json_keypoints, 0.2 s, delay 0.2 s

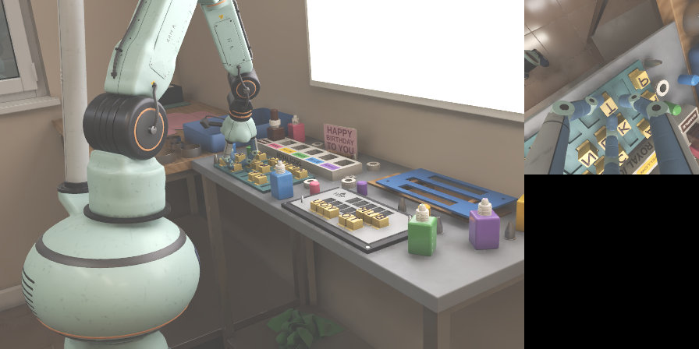R 333 298 34, 1 41 -91, 88 43 20, 26, tips 0 -22 147, 18 10 147, -19 11 147. Base. Camera -303 -1029 471, 45 84 -31, 86 -50 -9
{"arm": {"points": [331.6, 248.8, 143.8, 312.4, 287.4, 29.5, 353.1, 307.6, 38.8], "thumb": [0.0, -21.6, 147.4], "index": [17.6, 10.0, 147.0], "middle": [-18.7, 11.1, 147.5]}, "base": [0.0, 0.0, 0.000]}

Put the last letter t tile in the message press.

{"arm": {"points": [331.6, 248.9, 146.3, 321.9, 292.3, 34.2, 343.4, 302.9, 39.1], "thumb": [0.0, -12.4, 143.0], "index": [7.3, 4.3, 141.8], "middle": [-7.5, 3.7, 141.2]}, "base": [-0.1, 0.1, 0.000]}
